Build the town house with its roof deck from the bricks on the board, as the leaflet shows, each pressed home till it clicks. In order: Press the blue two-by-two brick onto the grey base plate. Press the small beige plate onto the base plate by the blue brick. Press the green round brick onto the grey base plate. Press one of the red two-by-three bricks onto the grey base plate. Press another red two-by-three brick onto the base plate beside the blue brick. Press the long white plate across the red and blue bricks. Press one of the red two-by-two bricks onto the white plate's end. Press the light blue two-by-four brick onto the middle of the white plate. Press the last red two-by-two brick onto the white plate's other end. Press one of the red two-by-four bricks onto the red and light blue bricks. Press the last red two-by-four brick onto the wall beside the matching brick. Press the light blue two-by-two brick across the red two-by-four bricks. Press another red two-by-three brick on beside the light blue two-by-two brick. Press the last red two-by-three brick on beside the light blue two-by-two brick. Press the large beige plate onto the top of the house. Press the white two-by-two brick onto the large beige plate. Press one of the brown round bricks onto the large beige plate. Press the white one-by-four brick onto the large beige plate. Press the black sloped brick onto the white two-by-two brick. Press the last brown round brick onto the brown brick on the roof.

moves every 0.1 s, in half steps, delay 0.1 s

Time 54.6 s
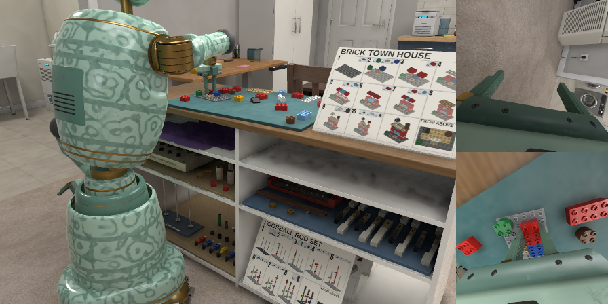C521 R480583666500600501577500563044e498521595 L317697602424565504441428538110e344596572

hold
R500496500
R500484498
R504470496
R516460486
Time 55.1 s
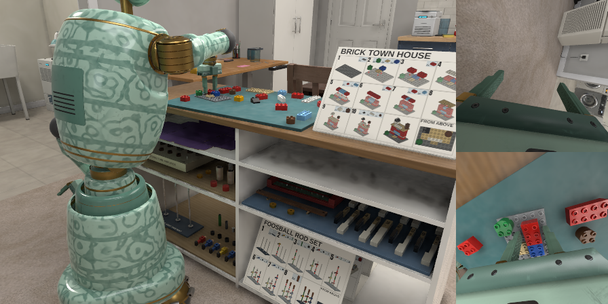C521 R480582666500600501577500563044e498521595 L317697602424565504441428538110e344596572

R530460472500498502500
R552466450500492502500
R568474434498488500500e574474440
R576480426498486500500e576478428
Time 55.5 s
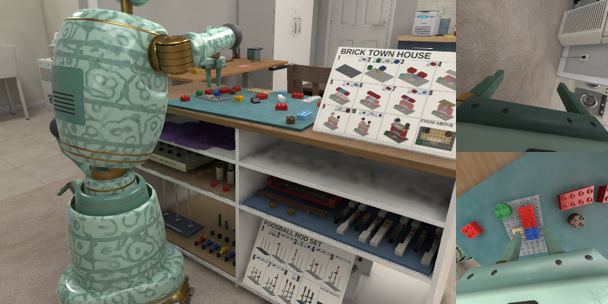C521 R486574660499600501576500565044e506516590 L317697602424565504441428538110e344596572

R578484424498482500500
R582486422498476500500
R582490422498472502500
R582494422498468502500
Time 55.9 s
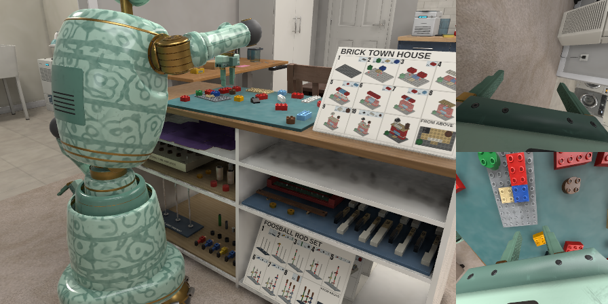C521 R503570645500600501567499575044e522513574 L317697602424565504441428538110e344596572

R580498422498464500500
R582500422498462500500
R582504422498464500500
R580508422498466500500
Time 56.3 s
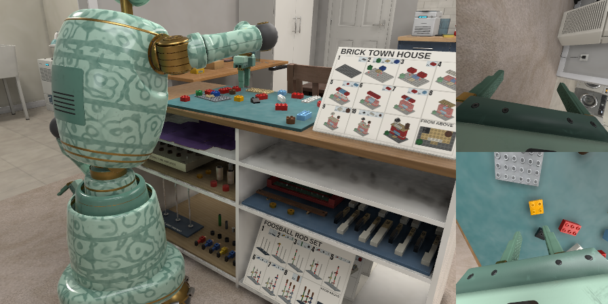C521 R521569629500600501546499589044e533516557 L317697602424565504441428538110e344596572

R580512422498468500500
R580514424498474500500
R580516426498478500500
R576518426500482500500
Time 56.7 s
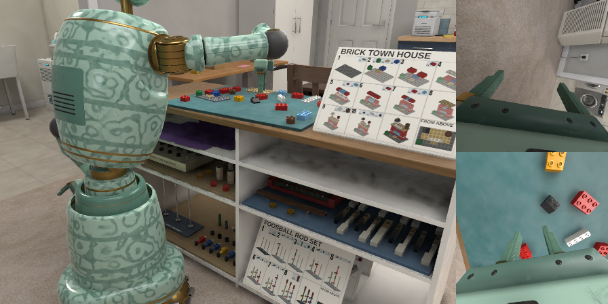C521 R538572613499600500524500597044e539521541 L317697602424565504441428538110e344596572

R568518434500486500500
R552516450500492498500
R532510470500494498500e500500474
R514504486
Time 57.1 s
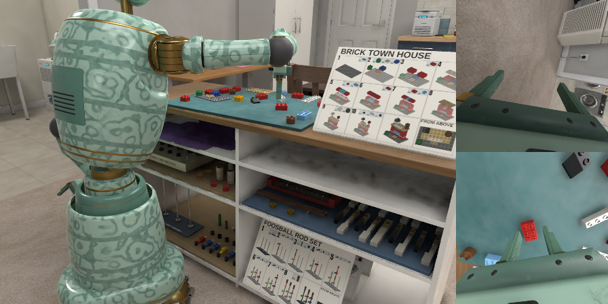C521 R552575601499600500514500599044e540525529 L317697602424565504441428538110e344596572

hold
hold
hold
R500512500
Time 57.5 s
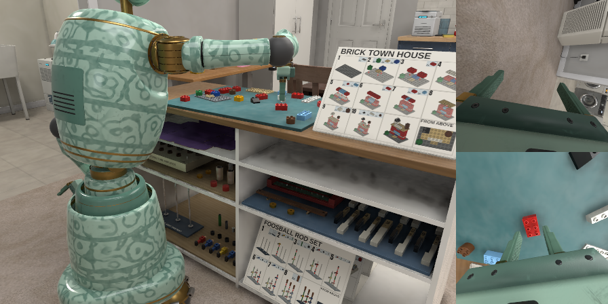C521 R555576598500600500512500599044e540524527 L317697602424565504441428538110e344596572

R500526500
R500536498
R500536498500498500500
R500522500
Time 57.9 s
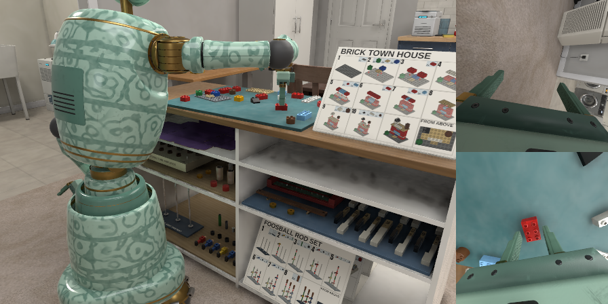C521 R555582598500600500512500599044e540526527 L317697602424565504441428538110e344596572

R500510500
hold
hold
R498498500500500500460
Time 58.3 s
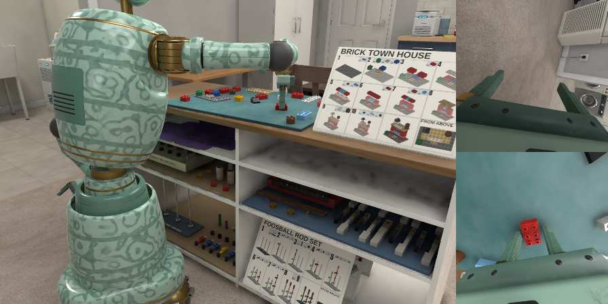C521 R555584598500600500512500599044e540528527 L317697602424565504441428538110e344596572

R498498500500500500460
R500498500500500500470
hold
R498496500
R494486504
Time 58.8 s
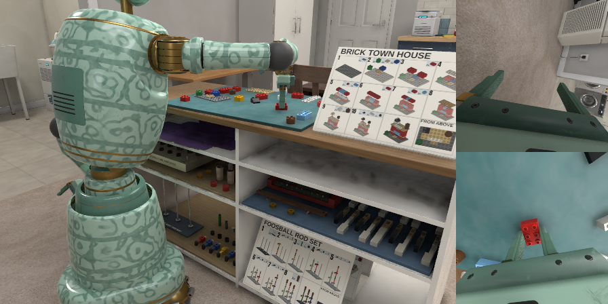C521 R555584598500600500512500599031e540528527 L317697602424565504441428538110e344596572

R488472508500502500500
R472464524500506500500
R452462540500508500500
R434464556498514500500
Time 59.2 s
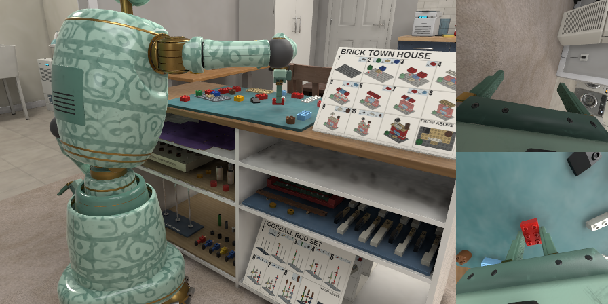C521 R551578602500600500514500599031e540526529 L317697602424565504441428538110e344596572

R424466566498522500500
R418472570500528500500
R416478570502534500500
R416482572502538500500
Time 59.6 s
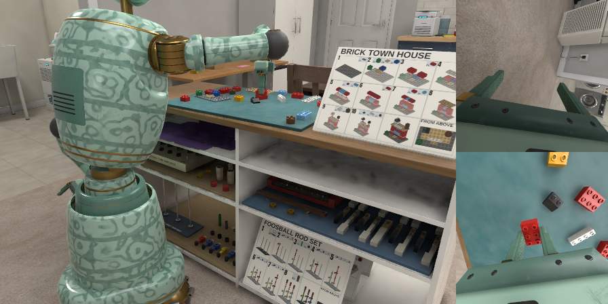C521 R537573614500600499528501596031e538520541 L317697602424565504441428538110e344596572

R416488574500538500500
R414494574500538500500e466472582
R416498572502538500500
R416502572502536500500
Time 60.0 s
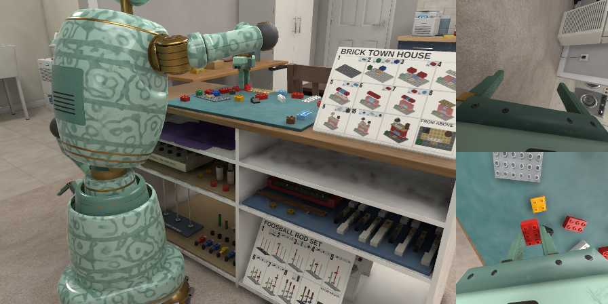C521 R516570631500600499556501583031e532515558 L317697602424565504441428538110e344596572

R416508572502534500500
R420514568502528500500
R430518558502522500500
R452520542502514500500
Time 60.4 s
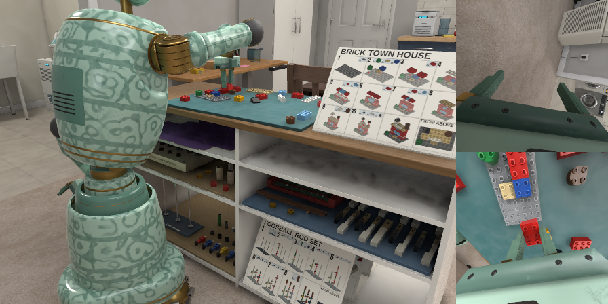C521 R499572645500600500574501568031e522513574 L317697602424565504441428538110e344596572

R472520526502510500500
R488512510
hold
hold
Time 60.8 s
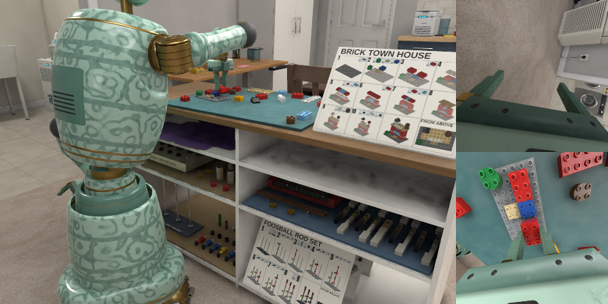C521 R493576650500600500578500563031e516514581 L317697602424565504441428538110e344596572

hold
R502510500
R500520502
R500524504
R498518502
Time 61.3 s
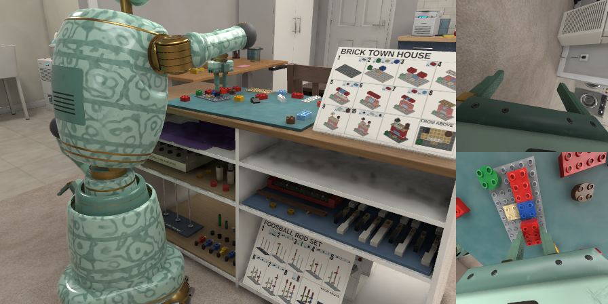C521 R493578650499600500578500563031e516516581 L317697602424565504441428538110e344596572

R498516500
R500512500
R500506498
R498502496
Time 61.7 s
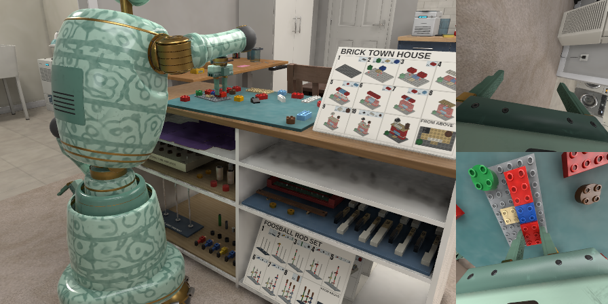C521 R493582650500600500578500563031e516518582 L317697602424565504441428538110e344596572

R498502500
R498500504
R502500504
R506504500
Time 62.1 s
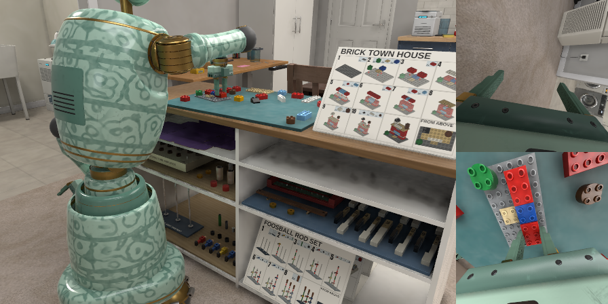C521 R493582650500600500578500563031e516519582 L317697602424565504441428538110e344596572

R504518498
R500532496
R500534496
R500528496
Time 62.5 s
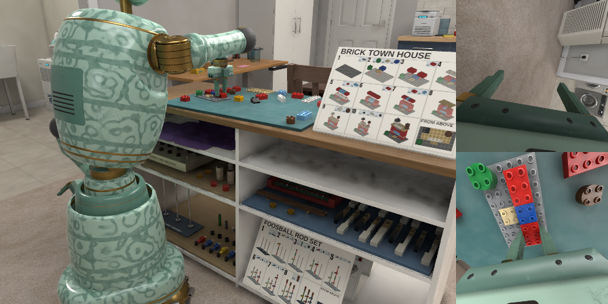C521 R493583651499600501578500563031e516519582 L317697602424565504441428538110e344596572

R500516496
R500504496
R500500496
hold
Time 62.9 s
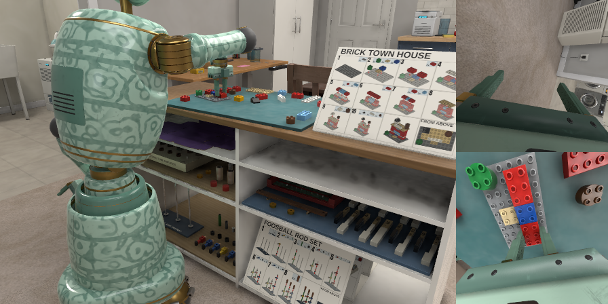C521 R493583651499600501578500563031e516519582 L317697602424565504441428538110e344596572

hold
hold
R500500498500498498513
hold
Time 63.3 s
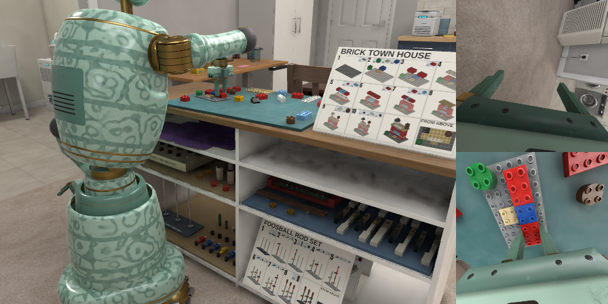C521 R493583650499600501578500563032e516519582 L317697602424565504441428538110e344596572

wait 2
R500496500
R500486500
R502472498500502500500
R514456486500510500500
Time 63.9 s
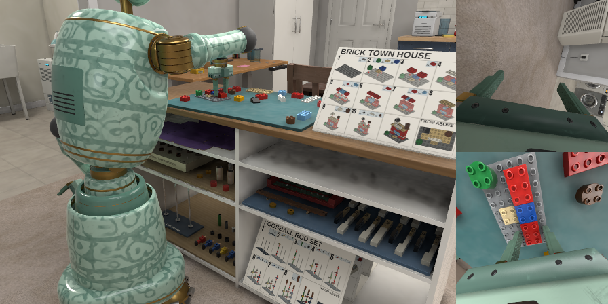C521 R493582650500600501577499563044e516519582 L317697602424565504441428538110e344596572

R528444474500518500500e518454472
R546444458500528500500
R560450444498534500500
R570454436498538502500
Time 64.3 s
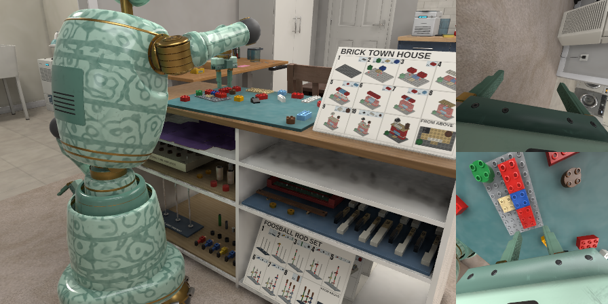C521 R499572645500600501585499553044e520510576 L317697602424565504441428538110e344596572

R572454434500538502486
R572456434500538500500
R574456434498538500500
R574460434498538500500
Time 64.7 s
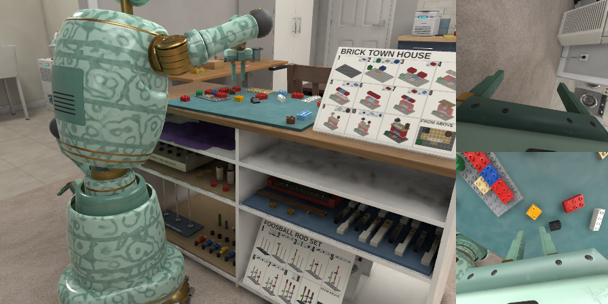C521 R514562632500600502596500528030e529504560 L317697602424565504441428538110e344596572

R574462432498538500500
R574464430498538500500
R574466432498538500500
R576466432498538500500
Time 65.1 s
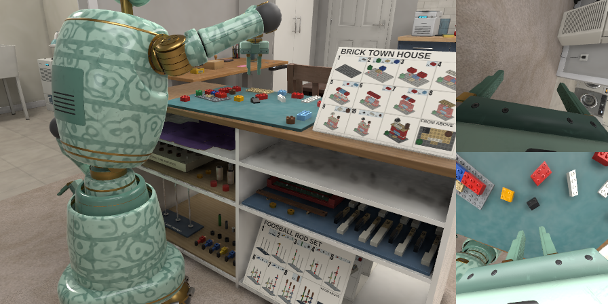C521 R530554619500600501600500501030e533500546 L317697602424565504441428538110e344596572

R578468430498538500500
R576470430498538500500
R576472430498538498500e500492448
R578476430498538498500e498492454
